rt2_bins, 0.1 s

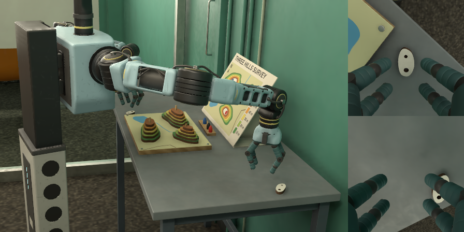R 470 -457 884, -1 2 -100, 64 -77 -2, 44, tips 18 -30 131, 19 30 131, -19 30 131, -19 -30 131. L 351 308 877, 0 0 -100, -42 91 0, 34, tips 19 25 131, 19 -25 131, -19 -25 131, -19 25 131. Base. Camera -436 -1490 1521, 46 82 -34, 88 -48 3

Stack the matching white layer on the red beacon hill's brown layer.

0 131 119 127 128 129 127 152 128 128 128 128 128 128 128 128 128 128 128 128 128 128 128 128 128 128 177 128 128 128 128 128 128 128 128 128 128 128 128 128 128 128
